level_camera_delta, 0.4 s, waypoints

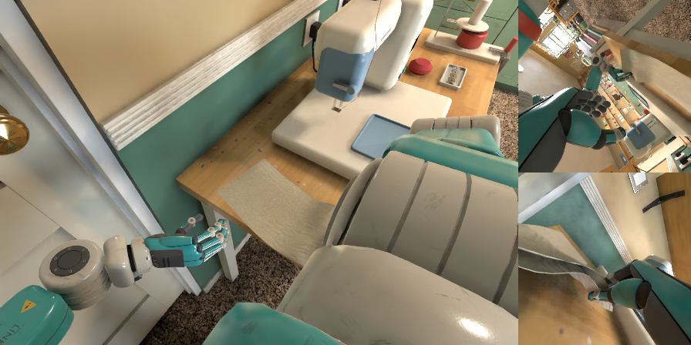R 166 459 233, -43 76 49, -50 -65 58, 0, tips 10 22 84, 16 32 83, 5 32 85, -9 31 81, -18 30 72. L -72 355 177, 44 26 86, -89 0 45, 30, tips 10 -11 82, 14 -51 83, 3 -51 83, -8 -51 80, -18 -53 72. Head -55 52. Camera 1253, 0 79 61, 100 0 0

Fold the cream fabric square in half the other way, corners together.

R493478507494497495500t501525491i496489495m498493496r501498499l500501500 L500500500500500500501t500500500i500500501r500501501l500500500 E500499
